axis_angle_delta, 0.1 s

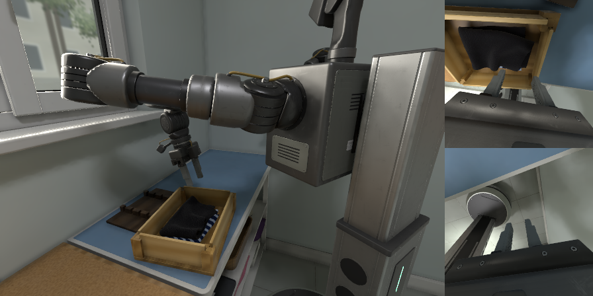R 426 -221 183, -12 -8 -99, 54 -84 0, 26. L 318 328 148, -23 -18 -96, 57 -82 2, 56. Base. Camera -296 565 456, 83 -48 -29, -50 -86 -2

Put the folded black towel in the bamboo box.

right position: 0.0 0.0 0.0; rotation: -0.51 0.78 -0.36 0.1
left position: 4.2 -3.9 1.2; rotation: 0.25 -0.42 -0.87 9.1
base: 0.0 0.0 0.0
